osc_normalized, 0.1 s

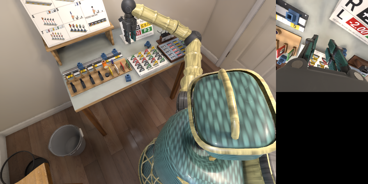R 516 -680 101, 0 2 -100, -58 -82 -1, 35. Base. Camera 232 148 817, 14 -49 -86, -97 -26 -1

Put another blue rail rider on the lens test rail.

[-0.018, -0.010, 0.001, -0.002, 0.006, 0.006, 0.38, 0.000, 0.000, 0.000]
